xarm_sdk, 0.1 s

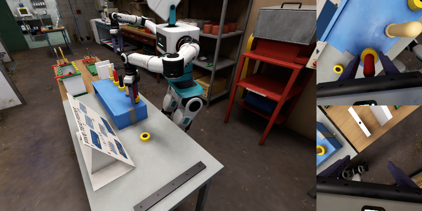R 400 -440 275, 0 0 -100, -50 -87 0, 128. L 396 212 133, 0 0 -100, -45 -90 0, 65. Base. Camera 483 1038 643, -22 -79 -57, -95 30 -4
right.set_servo_cartesian([400.2, -439.8, 275.3, -180.0, -0.2, -29.8])
right.set_gripper_position(850)
left.set_servo_cartesian([396.4, 212.2, 132.9, 179.8, 0.0, -26.5])
left.set_gripper_position(429)
base.move(0.0, 0.0, 0.0)

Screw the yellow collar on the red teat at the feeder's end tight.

left.set_servo_cartesian([396.4, 212.3, 132.9, 179.8, 0.0, 0.5])
